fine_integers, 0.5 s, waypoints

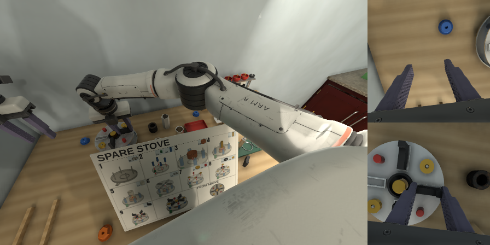R 578 76 915, 21 -2 -98, -11 -99 0, 45. L 611 361 976, 0 0 -100, -12 -99 0, 60. Base. Head -24 49. Camera 141 -32 1368, 60 -27 -75, -41 -91 0
57757,7592,91512,31089,-1711,3242,4490,61124,36057,97619,-31315,1905,-55,5978,0,0,0,-4184,8492

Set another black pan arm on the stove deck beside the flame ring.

57844,7551,91311,31091,-1709,3258,5490,61169,36072,97562,-31321,1905,-42,5978,2,6,2,-4178,8489
